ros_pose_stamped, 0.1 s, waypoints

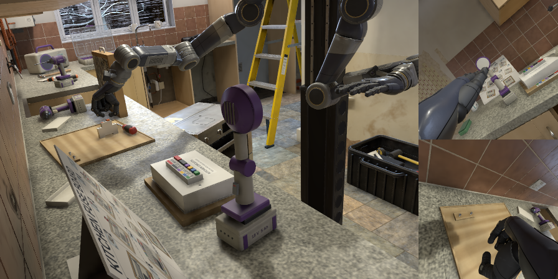R 612 -456 1050, 0 -1 -100, 50 -86 1, 8, tips 17 30 107, 18 63 108, 6 43 74, -10 40 66, -22 39 60. L 315 318 1089, 62 -17 -76, -74 20 -65, 28, tips 55 -104 74, 26 -142 100, 4 -153 102, -18 -145 97, -40 -123 85. Base. Camera 1166 671 1402, -63 -68 -37, -70 70 -10
right_pose: {position: {x: 0.6121, y: -0.4559, z: 1.0500}, orientation: {x: 0.965, y: 0.261, z: -0.002, w: 0.004}}
right_gripper: {position: 0.0077}
right_thumb: {thumb_x: 0.0174, thumb_y: 0.0305, thumb_z: 0.1066}
right_index: {index_x: 0.0180, index_y: 0.0629, index_z: 0.1078}
right_middle: {middle_x: 0.0064, middle_y: 0.0434, middle_z: 0.0742}
right_ring: {ring_x: -0.0098, ring_y: 0.0401, ring_z: 0.0665}
right_little: {little_x: -0.0217, little_y: 0.0394, little_z: 0.0599}
left_pose: {position: {x: 0.3154, y: 0.3179, z: 1.0889}, orientation: {x: -0.570, y: 0.746, z: -0.275, w: 0.207}}
left_gripper: {position: 0.0284}
left_thumb: {thumb_x: 0.0551, thumb_y: -0.1040, thumb_z: 0.0742}
left_index: {index_x: 0.0261, index_y: -0.1415, index_z: 0.0996}
left_middle: {middle_x: 0.0043, middle_y: -0.1533, middle_z: 0.1017}
left_ring: {ring_x: -0.0177, ring_y: -0.1450, ring_z: 0.0971}
left_little: {little_x: -0.0400, little_y: -0.1228, little_z: 0.0853}
base: {forward: 0.0000, left: 0.0000, turn_left: 0.000}

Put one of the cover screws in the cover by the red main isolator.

right_pose: {position: {x: 0.6122, y: -0.4593, z: 1.0482}, orientation: {x: 0.965, y: 0.261, z: -0.001, w: 0.002}}
right_gripper: {position: 0.0079}
right_thumb: {thumb_x: 0.0175, thumb_y: 0.0297, thumb_z: 0.1066}
right_index: {index_x: 0.0177, index_y: 0.0624, index_z: 0.1080}
right_middle: {middle_x: 0.0056, middle_y: 0.0434, middle_z: 0.0744}
right_ring: {ring_x: -0.0099, ring_y: 0.0401, ring_z: 0.0660}
right_little: {little_x: -0.0208, little_y: 0.0388, little_z: 0.0597}
left_pose: {position: {x: 0.3156, y: 0.3144, z: 1.0899}, orientation: {x: -0.570, y: 0.747, z: -0.272, w: 0.209}}
left_gripper: {position: 0.0285}
left_thumb: {thumb_x: 0.0552, thumb_y: -0.1040, thumb_z: 0.0742}
left_index: {index_x: 0.0264, index_y: -0.1435, index_z: 0.0968}
left_middle: {middle_x: 0.0042, middle_y: -0.1524, middle_z: 0.1026}
left_ring: {ring_x: -0.0176, ring_y: -0.1445, ring_z: 0.0978}
left_little: {little_x: -0.0399, little_y: -0.1223, little_z: 0.0855}
base: {forward: 0.0007, left: -0.0138, turn_left: 0.014}
